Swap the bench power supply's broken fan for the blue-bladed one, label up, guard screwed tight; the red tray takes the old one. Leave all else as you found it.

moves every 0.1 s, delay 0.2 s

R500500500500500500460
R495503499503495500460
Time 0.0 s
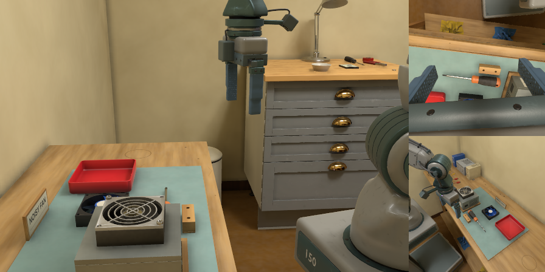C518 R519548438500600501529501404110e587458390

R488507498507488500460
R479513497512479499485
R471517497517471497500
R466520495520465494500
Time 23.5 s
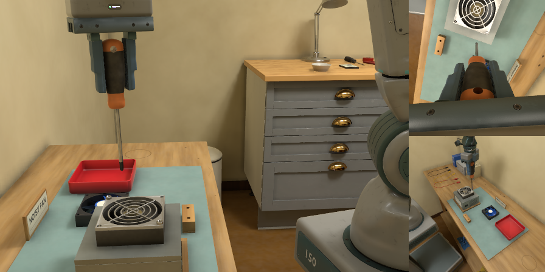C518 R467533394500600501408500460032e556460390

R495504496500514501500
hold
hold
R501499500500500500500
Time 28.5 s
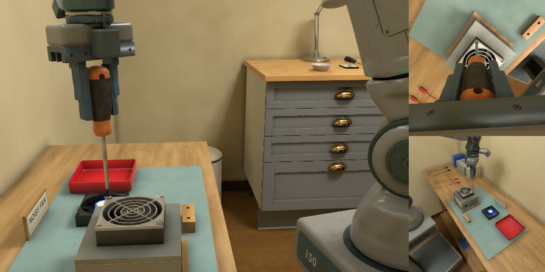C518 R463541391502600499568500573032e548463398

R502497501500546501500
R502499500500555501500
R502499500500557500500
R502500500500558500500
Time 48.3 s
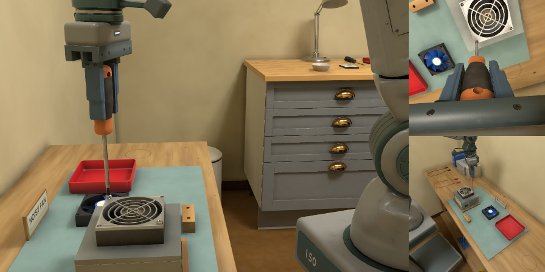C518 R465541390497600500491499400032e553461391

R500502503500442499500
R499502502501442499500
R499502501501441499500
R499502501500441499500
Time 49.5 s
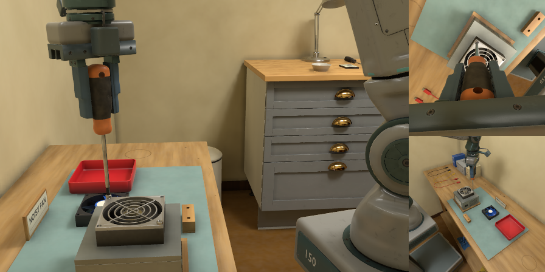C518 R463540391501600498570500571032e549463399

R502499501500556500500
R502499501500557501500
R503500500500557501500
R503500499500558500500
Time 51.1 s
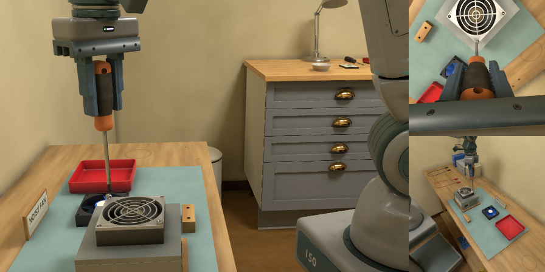C518 R465539390498600502429500429032e552461390

R498499500500558500500
R497500501500558501500e495501501
R498500501500558501500
R498500502500554500500
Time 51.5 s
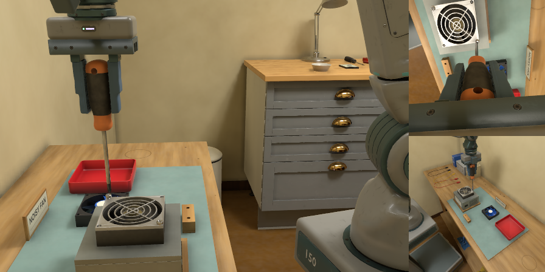C518 R464539389500600502400500509032e550461389

R499504500500533500500
R500507500501512500500
hold
R500502501500500500500
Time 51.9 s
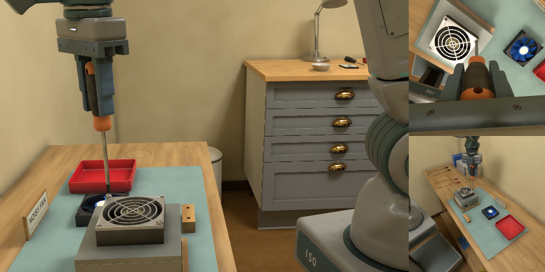C518 R463539390501600502429500570032e549462389

R500502501
hold
R500502500500496500500
R501501500501476500500
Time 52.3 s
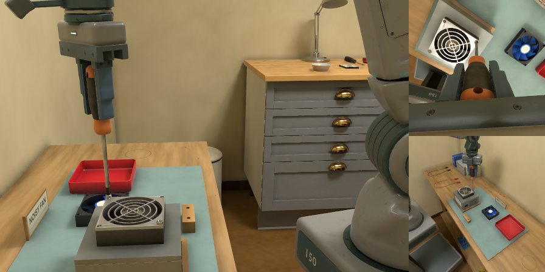C518 R463541390501600502432499574032e549462389

R501501499501455500500
R502501499500446499500
R502501500500444499500
R503501500500444499500
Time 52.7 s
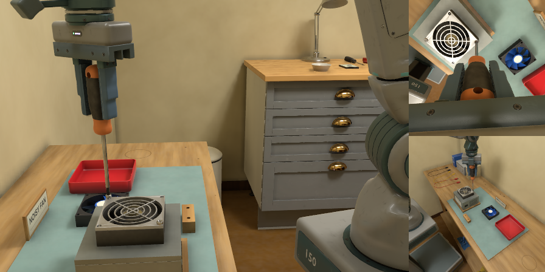C518 R463541389500600502417499555032e549462389

R503501500500445499500
R503501501501445499500
R502501501500444499500
R502501502500444499500
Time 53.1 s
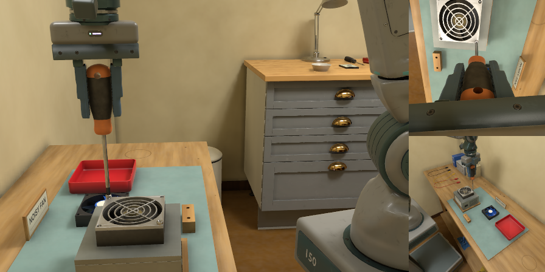C518 R464541389498600502406499466032e551461390

R502501502501444499500
R502501502501445499500e500501507
R501501502501445499500
R500501503500444498500
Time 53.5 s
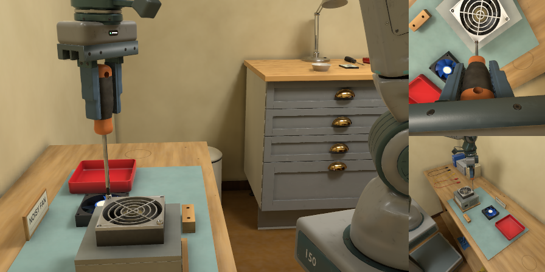C518 R465540390497600500463499407032e553461391

R500501502501444499500
R500501502501444499500
R499501502500445499500
R499501502500445499500
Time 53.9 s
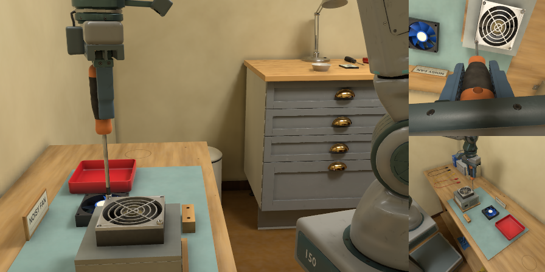C518 R465540391498600499544500410032e552461393

R499501501500444499500
R499501500501444499500
R498501500501446499500
R499501501500455499500
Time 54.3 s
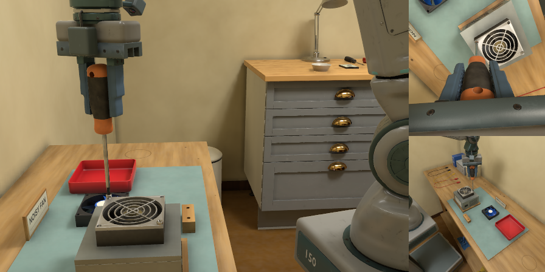C518 R464540391499600498596500473032e551462395

R499501501500465499500e495502508
R499501500500470499500
R500501500500471499500
R500501499500471499500
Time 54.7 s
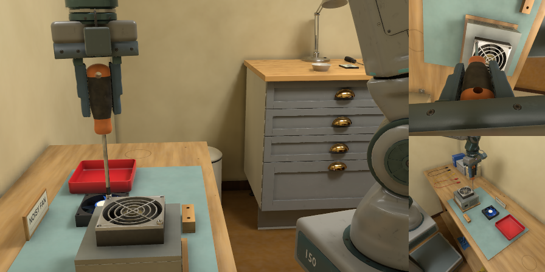C518 R464540391500600498594500534032e549462398

R500500499501473499500
R500497500500483499500
R500493500
R501490500
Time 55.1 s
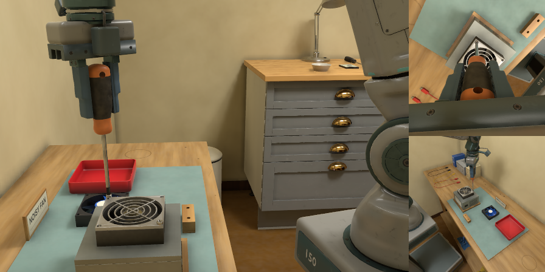C518 R463540391501600499567500574032e548463400

R501490499501502500500
R503493498500514500500
R505496496500527500500
R509497494500540500500
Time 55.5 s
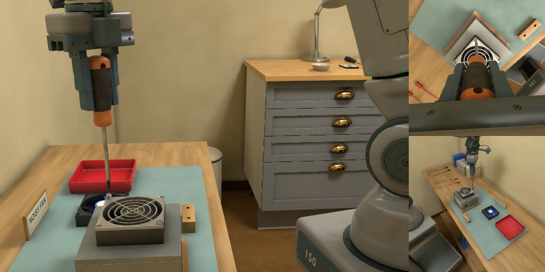C518 R463537391502600500564499577032e549463399

R511497493501549500500
R512496492501552501500
R512497491500552501500
R512497491500553500500
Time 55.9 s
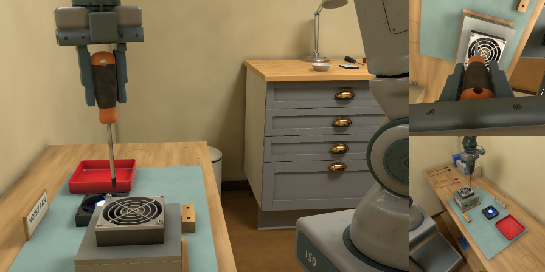C518 R466536389502600498592499540032e553461395

R512497491500553500500
R512498490500553500500
R512499489500553500500
R511499490500553500500
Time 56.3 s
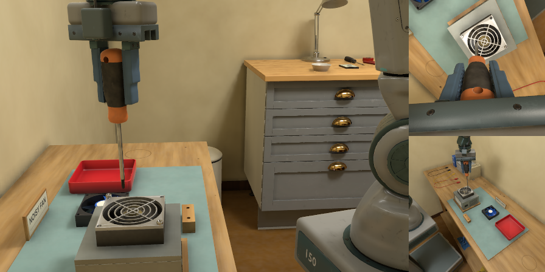C518 R471534385500600498593500463032e559459391

R510499490500553500500
R510499489500553500500
R510500489500553500500
R510501489500553501500
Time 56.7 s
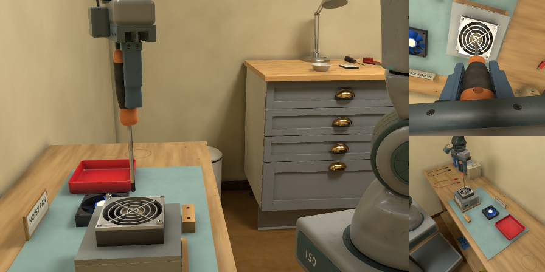C518 R477534380498600499529500404032e565458388

R510501490500553501500
R509501490500553500500
R508501490500553500500
R507502491500550500500
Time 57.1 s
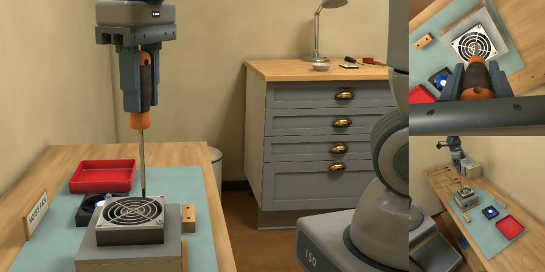C518 R481534375497600501452500412032e569458385

R507502492500545500500
R505501494500537500500
R504501495500527500500
R502500497500515500500
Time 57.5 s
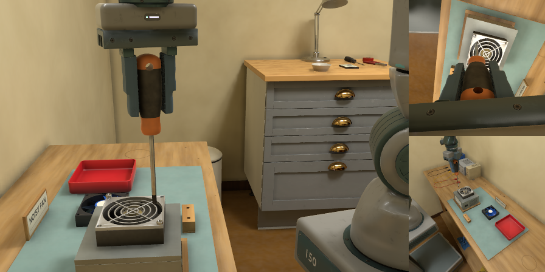C518 R485535371499600502405500468032e571458384

hold
hold
hold
R500501501
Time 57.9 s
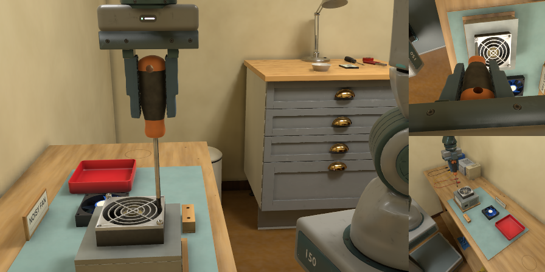C518 R486535370500600502400500494032e571457384

R500504501
R500505500
R500505500
R501505500
R501506500
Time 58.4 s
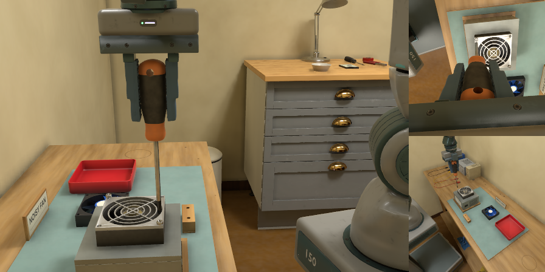C518 R486537370500600502400500493032e571458384

R500506500
R500505500
R500505501
R500505500
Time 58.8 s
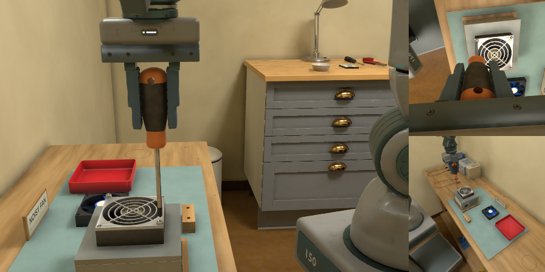C518 R486539370500600502400500493032e570458384

R500505500
R500500500500500500500
hold
hold
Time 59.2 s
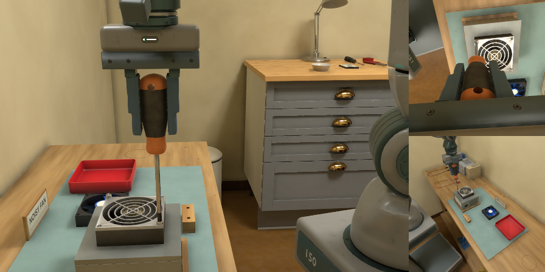C518 R486541370499600502400499493032e570458385

hold
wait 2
R500500501500496500500
R501501501500477500500
R502502501500457500500
